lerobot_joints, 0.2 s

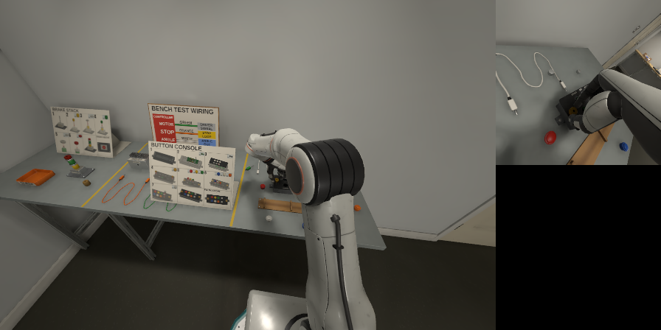R joints -22 29 94 -64 69 87, 679 104 928, 1 0 -100, 50 -87 1, 10, tips 22 43 177, 23 86 178, 10 63 98, -14 59 88, -31 58 79. Torso joints 503. Base. Head 8 41. Camera 25 169 1578, 75 11 -66, 14 -99 0
{"j1.pos": -21.5, "j2.pos": 29.4, "j3.pos": 94.2, "j4.pos": -63.6, "j5.pos": 69.4, "j6.pos": 87.5, "grip.pos": 7, "thumb_x.pos": 22.3, "thumb_y.pos": 43.4, "thumb_z.pos": 177.0, "index_x.pos": 22.7, "index_y.pos": 85.5, "index_z.pos": 178.2, "middle_x.pos": 9.7, "middle_y.pos": 63.4, "middle_z.pos": 98.0, "ring_x.pos": -13.9, "ring_y.pos": 59.1, "ring_z.pos": 88.0, "little_x.pos": -30.6, "little_y.pos": 57.8, "little_z.pos": 79.3, "t1.pos": 503.5, "forward.pos": 0.0, "left.pos": 0.0, "turn_left.pos": 0.0, "pan.pos": 8.1, "tilt.pos": 41.0}

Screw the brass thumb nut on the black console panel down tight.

{"j1.pos": -21.5, "j2.pos": 29.4, "j3.pos": 94.1, "j4.pos": -63.6, "j5.pos": 69.4, "j6.pos": 87.5, "grip.pos": 10, "thumb_x.pos": 15.3, "thumb_y.pos": 41.4, "thumb_z.pos": 177.0, "index_x.pos": 29.7, "index_y.pos": 87.5, "index_z.pos": 178.2, "middle_x.pos": 9.7, "middle_y.pos": 63.3, "middle_z.pos": 97.4, "ring_x.pos": -14.0, "ring_y.pos": 59.1, "ring_z.pos": 88.3, "little_x.pos": -30.7, "little_y.pos": 57.7, "little_z.pos": 78.6, "t1.pos": 503.5, "forward.pos": 0.1, "left.pos": 0.2, "turn_left.pos": 0.0, "pan.pos": 7.9, "tilt.pos": 41.0}
